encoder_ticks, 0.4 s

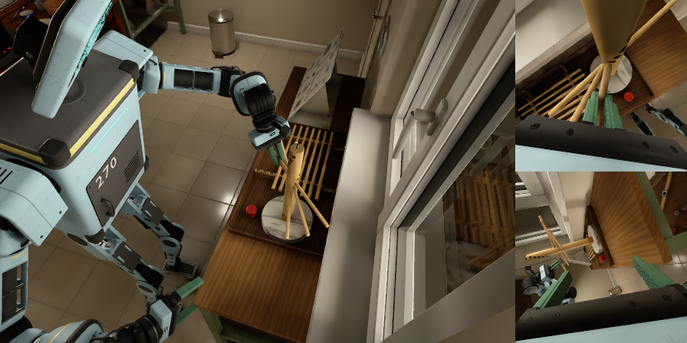R joints 4 41 4 115 -83 60 31, 404 -249 958, 42 83 -37, -17 -33 -93, 110. L joints 79 34 -51 105 61 -101 7, 526 168 1077, 34 -12 -93, -71 -68 -17, 11. Torso joints 496. Base. Camera 642 -460 1815, -17 60 -78, 96 27 -1
2098,2513,2099,3360,1103,2729,2403,110,2941,2434,1464,3242,2741,897,2133,11,496,0,0,2048

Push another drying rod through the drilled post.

2097,2513,2099,3359,1104,2729,2402,110,2948,2415,1457,3220,2732,902,2130,0,496,0,0,2048
